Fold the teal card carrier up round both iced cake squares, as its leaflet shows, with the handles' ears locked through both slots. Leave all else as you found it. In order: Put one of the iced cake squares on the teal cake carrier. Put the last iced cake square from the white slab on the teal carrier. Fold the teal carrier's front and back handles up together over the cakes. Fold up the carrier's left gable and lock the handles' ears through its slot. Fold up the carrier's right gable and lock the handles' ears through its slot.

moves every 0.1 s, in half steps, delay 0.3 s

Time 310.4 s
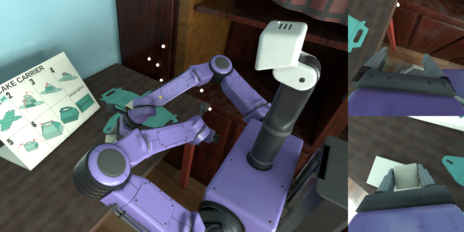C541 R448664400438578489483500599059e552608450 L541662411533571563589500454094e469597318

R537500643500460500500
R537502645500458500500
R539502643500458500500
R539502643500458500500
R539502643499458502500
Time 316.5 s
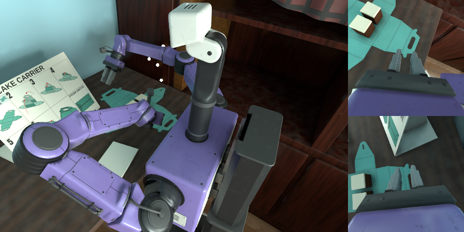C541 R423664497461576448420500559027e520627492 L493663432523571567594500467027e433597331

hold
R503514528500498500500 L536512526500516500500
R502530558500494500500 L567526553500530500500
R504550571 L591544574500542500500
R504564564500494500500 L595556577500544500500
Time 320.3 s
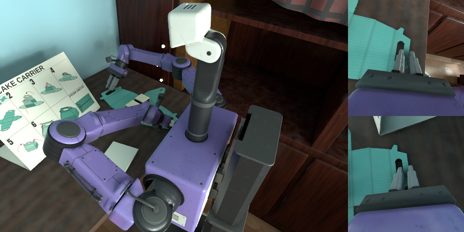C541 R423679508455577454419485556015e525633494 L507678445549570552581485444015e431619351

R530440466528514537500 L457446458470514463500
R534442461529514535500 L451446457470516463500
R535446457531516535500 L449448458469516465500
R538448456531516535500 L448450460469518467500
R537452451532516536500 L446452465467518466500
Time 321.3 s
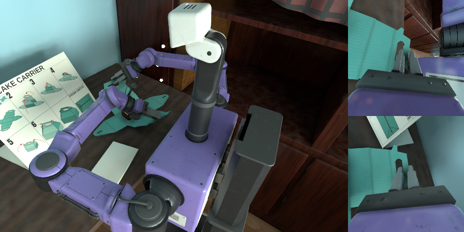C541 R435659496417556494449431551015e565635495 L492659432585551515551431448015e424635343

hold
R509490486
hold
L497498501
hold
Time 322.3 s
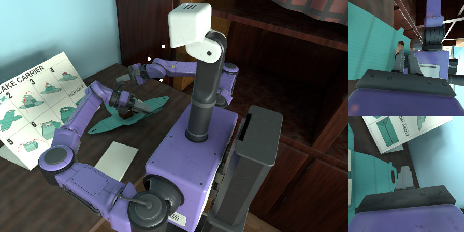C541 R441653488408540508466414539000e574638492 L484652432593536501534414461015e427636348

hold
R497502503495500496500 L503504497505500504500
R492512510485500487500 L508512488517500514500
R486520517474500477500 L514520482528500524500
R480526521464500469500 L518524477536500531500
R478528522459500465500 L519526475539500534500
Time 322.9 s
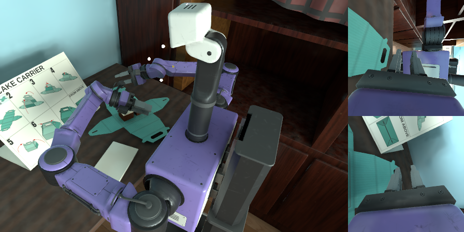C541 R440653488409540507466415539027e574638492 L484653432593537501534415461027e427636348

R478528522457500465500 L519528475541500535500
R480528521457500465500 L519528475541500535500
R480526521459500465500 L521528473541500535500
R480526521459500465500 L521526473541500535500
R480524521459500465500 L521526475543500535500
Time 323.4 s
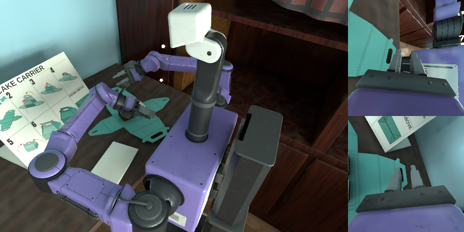C541 R437658492419558496450434557027e564635495 L488657428584553512550434443027e423633339

R480526521459500465500 L519526475543500535500
R480524521459500465500 L519524475543500535500
R484520518462500469500 L518520478538500531500
R487512513473500479500 L512514483
R494506506 L507508492515500513500
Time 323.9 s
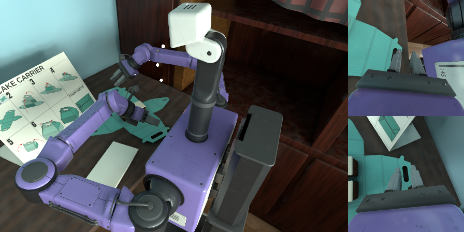C541 R433663496434572479439465571027e551631497 L492663424570566528562465430027e421630330

hold
hold
hold
hold
R494520519 L499534502508502507500
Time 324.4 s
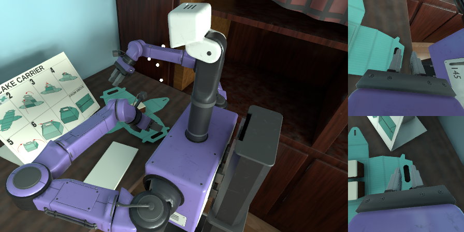C541 R431665498443575468435482574027e544630497 L494665421561569538565483426027e420628326

R489538532502502501500 L499564504515504513500
R489540534 L499566504515504513500
L497546503
hold
hold
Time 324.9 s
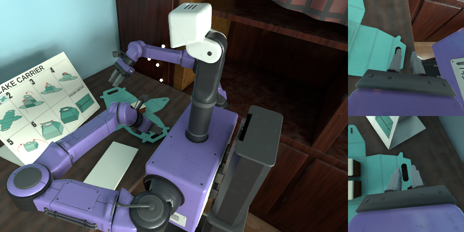C541 R430669502442575469436482575027e543631497 L494671422558570540565490424027e420629326

hold
hold
R497514503 L500514500e500498500
R497524503 L503524499
R496530505 L503530499
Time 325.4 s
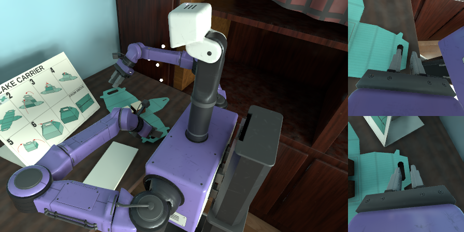C541 R430670503442575469436482575027e542631497 L493674422557571541564492424027e420630326

R496528505 L503528499
R497524503 L501524498
R497522501 L501522498
R497518501 L501518498
R497514501 L500516500
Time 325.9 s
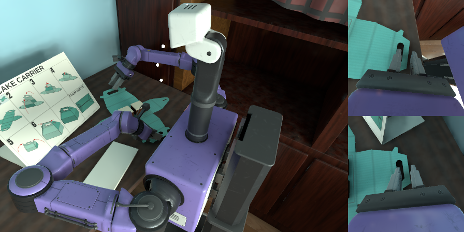C541 R429675504442575469436482575027e541633497 L494678422557571541564492424027e420631327

R499510502
hold
hold
R500500500500500500473 L501500498500500500473
hold
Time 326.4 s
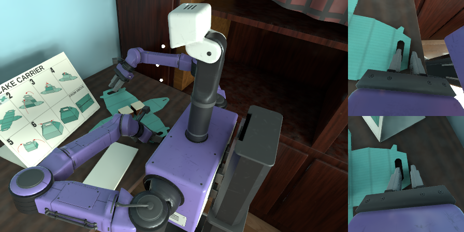C541 R429678504442575469436482575027e541633497 L494681422557571541564492424027e420632327

hold
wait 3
R500500500498500499500 L499486502492498493500
R500500500500500500500 L497472503483498486500
R503486497508500507500 L496458505473498479500
R506470494520500517500 L494448506469498473500
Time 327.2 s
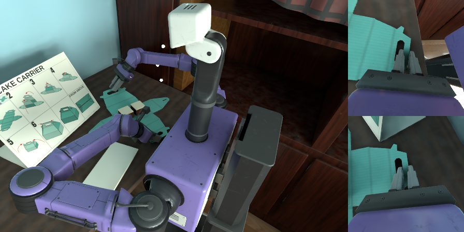C541 R429678504442575469436482575015e541634497 L494681422557571542564492424015e420632327

R511452487530500525500 L493444508465498472500
R513444481535500528500 L492442510464498469500
R517440474536498531500 L490442511464498469500
R518442470536498531500 L489444513464498469500
R519444466536498531500 L487444515464498467500
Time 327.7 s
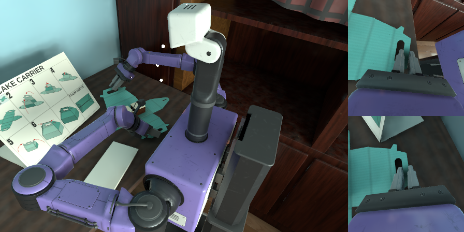C541 R429674503436573477438470573015e548633497 L493673423567568529562470427015e421633331

R523446463536498531500 L486446517464498467500
R525448462536498531500 L483448520464498467500
R526450460536498533500 L480450521464498469500
R528454459536496533500 L479454525464498469500
R529456457536496533500 L477456526462498469500
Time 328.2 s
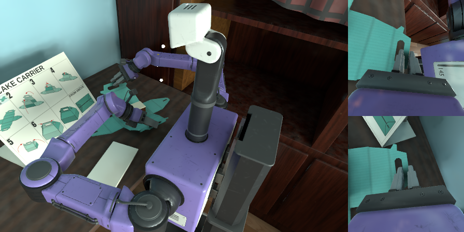C541 R433663498423563493447442562015e560634496 L490663425580558515553442439015e422634337

R531458457538498531500 L474458529463498467500
R530462459536498531514 L473462531466498470514
R523472470526498523510 L479472525474498477510
R513482479
hold
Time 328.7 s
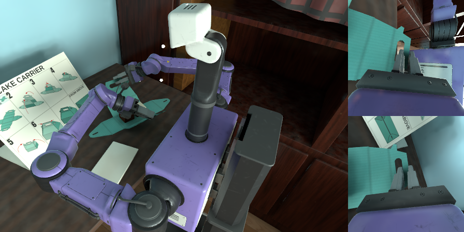C541 R438655491411545505461419544015e572637493 L486655430591542503538419456017e426636346

R501498498500500500508 L498500499500500500508
R498502506488498492500 L502504494511500510500
R496506513474496483514 L504506487525500521507
R494508517464496475500 L506508483535500528500
R494508519459494472507 L507508479539500534507e481468456
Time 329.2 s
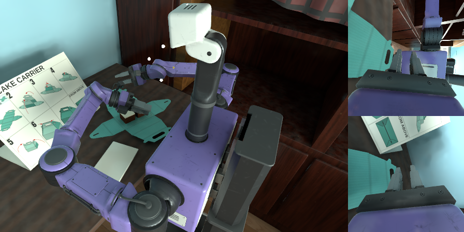C541 R441652488408538508468413537033e575638492 L484652432594534500532413463033e427636348

R494508517456494469500 L507508479541500535500e481470454
R494508517456494469508 L507508479541500535508e483466450
R494508517453494470500 L507510479541500535500e483472448
R492510516455494470508 L506512481541500535509
R492512516456496469500 L508514482541500535500
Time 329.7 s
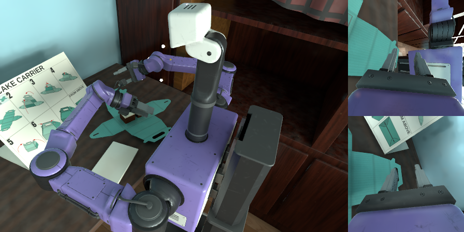C541 R440654491415553495454430554055e569636494 L485654429586550509547430446055e424632340

R491516514456496467509 L508516482541500535509
R491518514456498467500 L509520484541500537500
R489520513456498467509e436490510 L509522484541500537508
R489522513459500465500e432496509 L511524485541500537500
R489524513459500465509e426494507 L511522485543500535509
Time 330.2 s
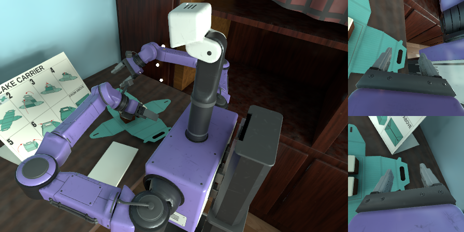C541 R438656494428565476440459569072e559632496 L487656426572564525560459431073e421627331

R487524513459500465500 L511522485543500535500
R487522513461500466500 L511520485540502532500
R491516508470500475500 L510514489530502525500
hold
hold
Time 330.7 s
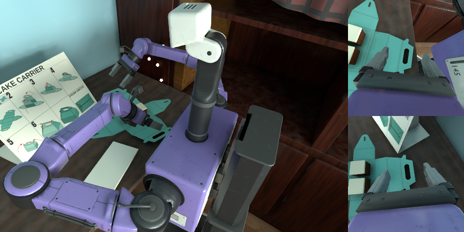C541 R436661497444570457434493575090e546631497 L489661423556571544566494425090e421624323

hold
hold
hold
R499522504492500493500 L502524494508500507500
R500544506483502486500 L506546489517500514500
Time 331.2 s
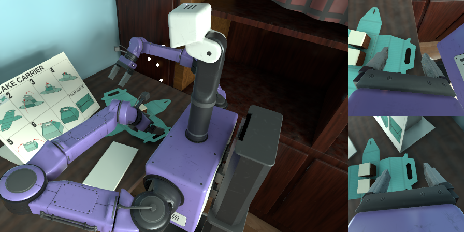C541 R435662498450570450434507575090e542630497 L490662422550570550565507425090e421622321

R500564506477502480500 L509566486521500520500
R501570503477502480500 L507568485523502520500
R506562496479502480500 L502560494522502518500
R513552487482502484500 L495550503518502514500
R516538482485500487500 L487536513517500514500
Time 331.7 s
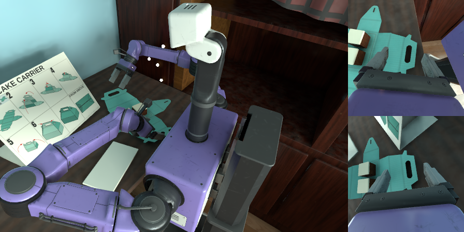C541 R435670498455569444436519574090e537632497 L490670421545570556564519426090e420622320

R520524477487500489500 L483524520513500511500
R520504479487500489500 L482504522513500511500
R517484480489500490500 L485484520511500510500
R513466485489500490500 L489466515513500511500
R511454487487500489500 L490454511513500511500
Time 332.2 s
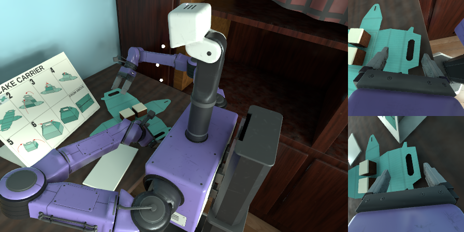C541 R438677496461567437438532572090e536634497 L489677422539567563562532428090e420623320

R511448487485500489500 L490448511515500511500
R509444486485500489500 L487444513515500513500
R511442485485500487500 L487442515515500513500
R513440481485498487500 L486442518515500513500
R515442480485500487500 L483442520515500511500
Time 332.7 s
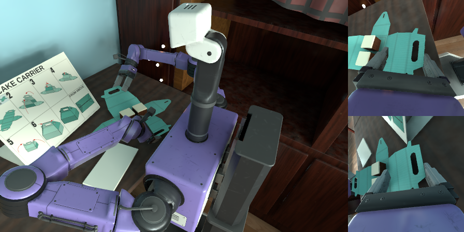C541 R440669493465564431441542569090e536632496 L487669425535564569559542431090e421620319

R518446477485500489500 L482444522515500511500
R524458472485500489500 L477456526515500511500
R526472471486500491500 L475470530513500511500
R521484475 L481484525
R511494485495500496500
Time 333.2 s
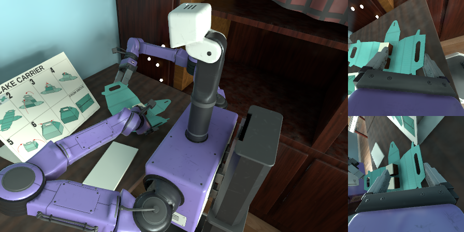C541 R443659489470560426445553565090e536629496 L483659428530560574555553436090e422615317

hold
R502504494499498497460 L494504504502498501460
R501502498498498499460 L497502501502498501460
R501500498498498499460 L500500500502500501460
R501500498500500500460 L500500500500500500460
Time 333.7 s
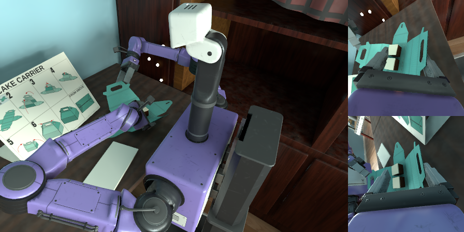C541 R446657487472558424447557563086e539629496 L481657432528558577553557437086e423615318

R500500500500500500460 L500500500500500500460
R500500500500500500482 L500500500500500500483
hold
hold
R501498496502500501500 L497498501498500499500
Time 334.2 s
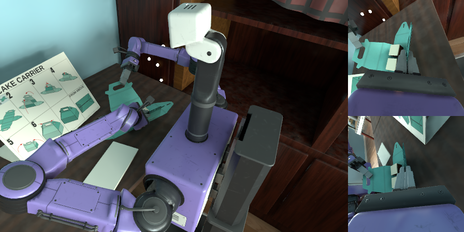C541 R446657487473558423447557562002e538629496 L481657432528558577553557438006e423615318

R508494490511500510500 L491492508489500490500
R514486482523500520500 L484486518477500482500
R521482475533500528500 L479482525467498472500
R524480472538498531500 L478480529462498469500
R526482471539498534500 L478480529459498465500
R527482469541498535500 L475480530459500465500
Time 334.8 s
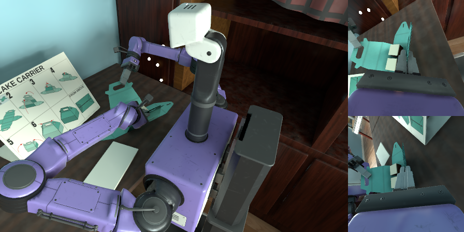C541 R447656485469561427444550566002e544629497 L479656433531561573556550434006e423615320

R528484467541498535500 L473484531459500465500
R528488465541498535500 L472486533463500467500
R528496465536498531500 L474494534466500470500
R528504465528498524500 L475500532473500474500
R528512465513498513500 L474510534488498486500
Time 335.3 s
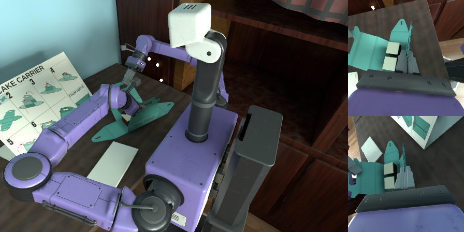C541 R451653480455570445437518575002e559631496 L475653438545570555564518425006e423619330

R528518465498498499500 L472516533503498499500
R525520470482498486500 L476518528519498513500
R521520475468498475500 L480516523530500523500
R516518484460498468500 L487518515539500530500
R509516490458498467500 L491518510540500532500
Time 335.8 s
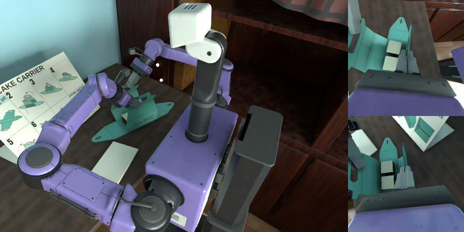C541 R457653474447571454435501576002e568634494 L470654444553571546565501424006e424621337

R506512496468500475500 L494516504530500525500
hold
hold
hold
hold
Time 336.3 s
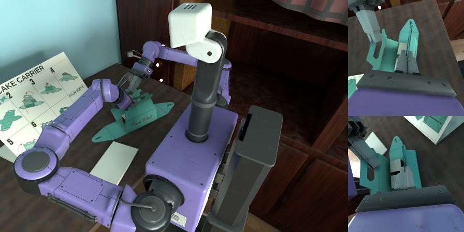C541 R459656471459568440438527573002e564633495 L468655447541568562562529427006e423621332

hold
R503500499506498506500 L498512499487498489500
R506500496517498514500 L498512499475500479500
R507500492525500521500 L497510501465500472500
R509498490530500525500 L497508501460500468500
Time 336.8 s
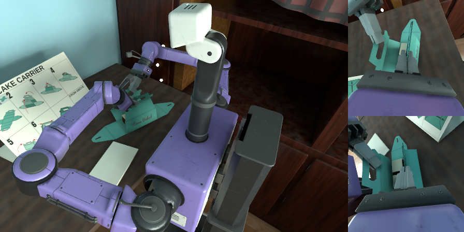C541 R459656471459568439438529573002e564633495 L468655447540567562561531427006e423621332

R509498490531500527500 L497508501459500465500
R509496490531500527500 L497506501457500465500
R509496490531500527500 L497506501457500465500
R509496490530500525500 L498506499459500465500
R510496489527500521500 L502510494462500469500
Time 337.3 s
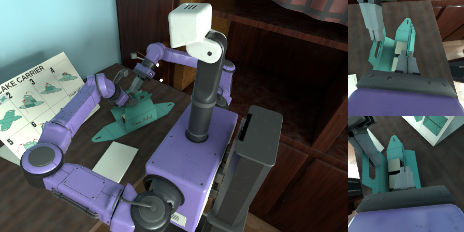C541 R461656469448571452436505577002e571636493 L467655448554571546564501423006e425623340

R511494487520500517500 L506514489469500473500
R511492485508498507500 L511520485487500489500
R511490487496498499500 L514524482508498507500
R508492490485498489500 L515526480527498521500e476498450
R507494492478500482500 L515520480537500529500e475492441
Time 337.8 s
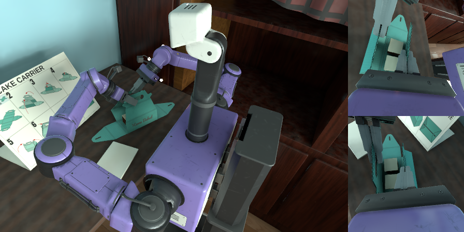C541 R462655467439570464437484576002e577638490 L467655447567568530561472426006e428625347

R504494493473500479500 L513516481540500532500
R503496497470500477500 L512514483540500532500
R501498498468498475500 L509514484541500535500
R500498500470498477500 L509512484540500532500
R500498500477498482500 L508508488530500525500
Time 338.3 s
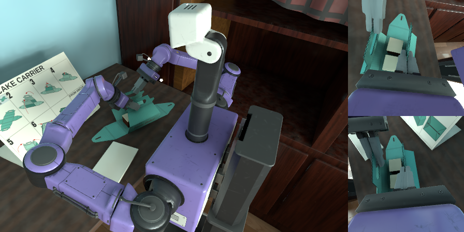C541 R464654465445571455436500577002e575637492 L470659444556571544564497423006e424624338

hold
hold
hold
L498504499501500503500
hold
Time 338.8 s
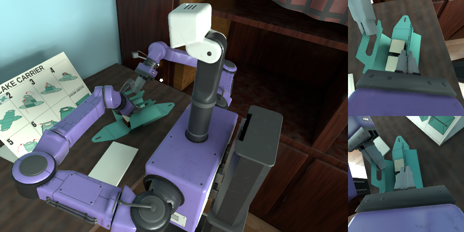C541 R463653466453570446437517576002e571635493 L472660442546569556563520425006e422623331

L498502499503500503500
L500494494511500510500
L504486489522500518500
L506478483530500525500
R503500499500500500500 L504474480533500528524
R503500497 L497470491526500523500
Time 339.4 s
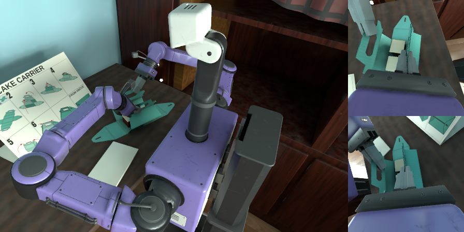C541 R463654466454570445437517576002e570635493 L472660442544568558562523425006e422622330

R504500495 L490468505517500514534
R504498493 L483466520508500507500
R505500491 L481466527503500503535
R507498485501500503500 L477466530
R511498478506500506500 L474466534
